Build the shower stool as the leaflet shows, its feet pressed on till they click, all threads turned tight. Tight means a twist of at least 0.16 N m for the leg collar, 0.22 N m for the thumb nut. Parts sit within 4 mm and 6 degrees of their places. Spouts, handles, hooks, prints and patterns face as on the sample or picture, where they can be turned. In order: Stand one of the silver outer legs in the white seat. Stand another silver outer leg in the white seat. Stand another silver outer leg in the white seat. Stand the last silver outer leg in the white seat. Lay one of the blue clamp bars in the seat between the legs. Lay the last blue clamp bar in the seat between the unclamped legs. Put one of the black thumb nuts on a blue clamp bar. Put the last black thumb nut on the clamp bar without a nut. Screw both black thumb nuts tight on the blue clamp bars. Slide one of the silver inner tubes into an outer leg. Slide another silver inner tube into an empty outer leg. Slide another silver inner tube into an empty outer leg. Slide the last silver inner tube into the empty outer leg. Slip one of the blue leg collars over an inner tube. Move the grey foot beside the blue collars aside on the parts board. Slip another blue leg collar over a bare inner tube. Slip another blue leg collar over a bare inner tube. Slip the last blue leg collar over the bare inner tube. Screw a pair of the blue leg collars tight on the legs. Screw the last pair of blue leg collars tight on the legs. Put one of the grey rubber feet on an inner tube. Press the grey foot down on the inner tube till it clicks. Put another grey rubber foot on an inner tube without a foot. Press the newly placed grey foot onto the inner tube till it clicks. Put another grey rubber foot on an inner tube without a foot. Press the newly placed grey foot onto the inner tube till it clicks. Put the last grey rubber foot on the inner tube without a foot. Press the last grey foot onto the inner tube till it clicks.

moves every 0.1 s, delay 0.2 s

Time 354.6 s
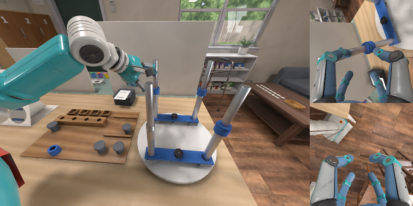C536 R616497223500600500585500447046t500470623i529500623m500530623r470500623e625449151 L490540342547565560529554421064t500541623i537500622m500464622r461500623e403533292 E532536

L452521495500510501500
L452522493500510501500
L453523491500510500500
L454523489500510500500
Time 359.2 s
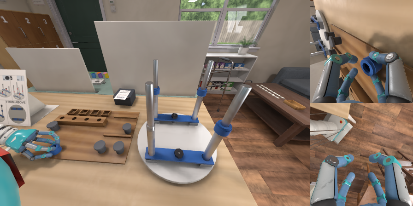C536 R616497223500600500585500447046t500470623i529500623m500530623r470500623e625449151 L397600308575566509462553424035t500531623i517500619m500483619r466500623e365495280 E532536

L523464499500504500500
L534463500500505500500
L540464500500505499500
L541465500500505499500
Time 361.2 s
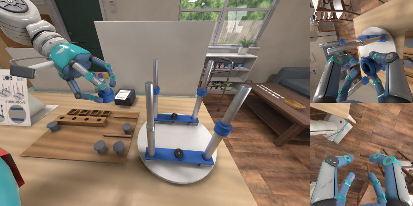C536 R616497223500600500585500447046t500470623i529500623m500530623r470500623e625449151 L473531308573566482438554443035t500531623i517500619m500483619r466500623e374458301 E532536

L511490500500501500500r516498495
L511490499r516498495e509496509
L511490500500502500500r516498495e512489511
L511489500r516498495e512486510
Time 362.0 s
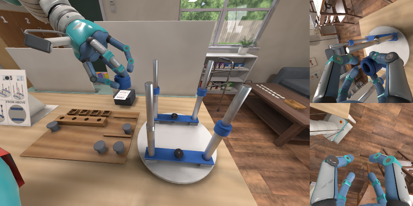C536 R616497223500600500585500447046t500470623i529500623m500530623r470500623e625449151 L485522308572566478435553446035t500531623i517500619m500483619r466500623e383454310 E532536

L514487500500502500500r516497495e514487509
L513487499500502500500r516497495e514488508
L514486499500502500500r516497495e515487508
L514487499500502500500r516497495e515489508
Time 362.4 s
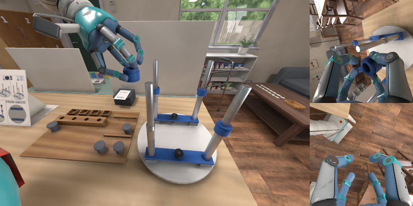C536 R616497223500600500585500447046t500470623i529500623m500530623r470500623e625449151 L490517308572566476434553447035t500531623i517500619m500483619r466500623e388449313 E532536

L508492500r516497495e508493504
L502497500r516497495
Lr516497495
Lr516497495
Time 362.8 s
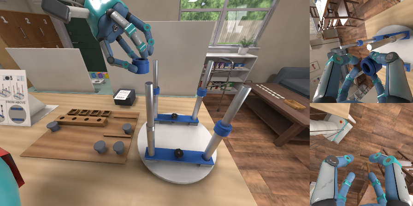C536 R616497223500600500585500447046t500470623i529500623m500530623r470500623e625449151 L495513308571566474432553449035t500531623i517500619m500483619r466500623e393445316 E532536

L501499497r516497495
L505499491501500499500r516497495
L509499484502500499500r516497495
L511499480502500499500r516497495
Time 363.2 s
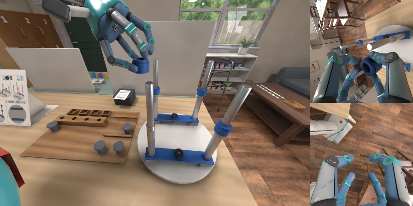C536 R616497223500600500585500447046t500470623i529500623m500530623r470500623e625449151 L495513308571566475432553449035t500531623i517500619m500483619r466500623e393444316 E532536

L510501482503500499500r516496495
L506505488r516496495
L502507494r516496495
Lt500490497r516496495
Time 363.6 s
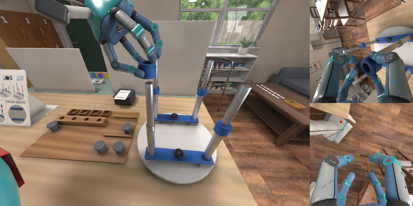C536 R616497223500600500585500447046t500470623i529500623m500530623r470500623e625449151 L500514301572566477433556451035t500531623i517500619m500483619r466500623e403435318 E532536

L500501499r516496495
Lr516496495
Lr516496495
Lr516496495
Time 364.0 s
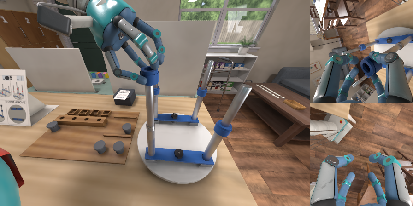C536 R616497223500600500585500447046t500470623i529500623m500530623r470500623e625449151 L500516300572566477433556451035t500531623i517500619m500483619r466500623e407433319 E532536

L499501500r516496495
L500504500t500491497r516496495
L500505499r516496495
L500504499r516496495
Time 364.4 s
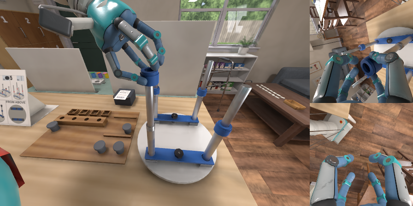C536 R616497223500600500585500447046t500470623i529500623m500530623r470500623e625449151 L500516300572566477433556451035t500531623i517500619m500483619r466500623e408434320 E532536

L499504499r516496495
L500504500r516496495
Lr516496495
Lr516496495
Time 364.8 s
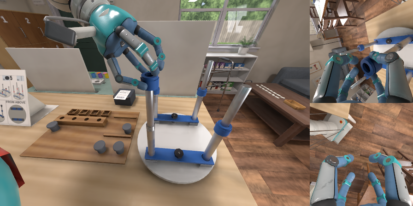C536 R616497223500600500585500447046t500470623i529500623m500530623r470500623e625449151 L500519300572566477433556451035t500531623i517500619m500483619r467500623e409435321 E532536

Lr516496495
Lr516496495
L499501499r516496495
L499510499r516496495
L500523499r516496495
L501536499499501499500r516496495e511532517
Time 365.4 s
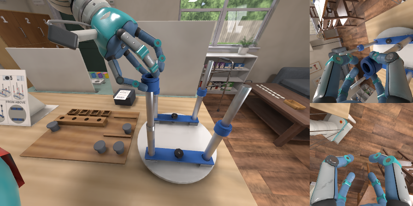C536 R616497223500600500585500447046t500470623i529500623m500530623r470500623e625449151 L500520300572566477433556451035t500531623i517500619m500483619r467500623e410435322 E532536

L501543499r516496495e507542518
L499542499r516496495e505542514
L499537499r516496495e503537510
L500528499r516496495e502530506
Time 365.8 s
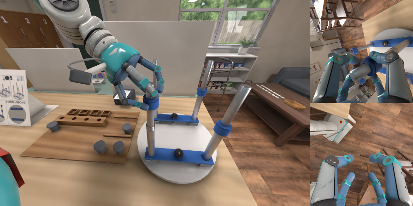C536 R616497223500600500585500447046t500470623i529500623m500530623r470500623e625449151 L501534299572565476433556451035t500531623i517500619m500483619r467500623e414447328 E532536

L500519499r516496495e501522503
L500509499500499500500r516496495e500513501
L500502499r516496495
Lr516496495
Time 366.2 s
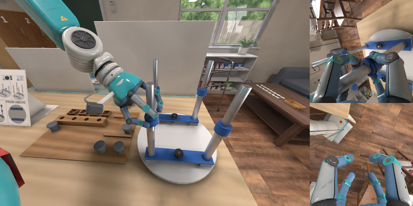C536 R616497223500600500585500447046t500470623i529500623m500530623r470500623e625449151 L500547299572565476433556451035t500531623i517500619m500483619r467500623e415460330 E532536

Lr516496495
L500499499r516496495
L500501499r516496495
L500503499r516496495
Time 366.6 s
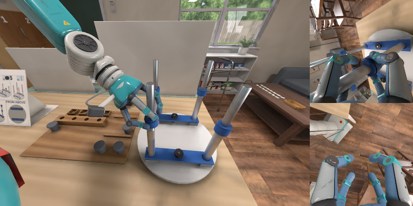C536 R616497223500600500585500447046t500470623i529500623m500530623r470500623e625449151 L500548299572566477433556451035t500531623i517500619m500483619r467500623e414462331 E532536

L501504499r516496495
L501504499r516496495
L500498499r516496495
Lr516495496
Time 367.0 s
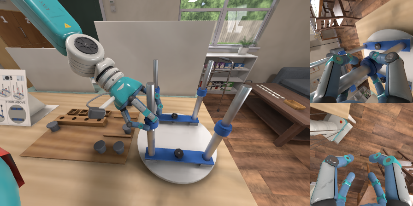C536 R616497223500600500585500447046t500470623i529500623m500530623r470500623e625449151 L500549299572565477433556451035t500531623i517500619m500483619r467500623e415463331 E532536

Lr516495495
Lr516495495
Lr516495495
Lr516495495
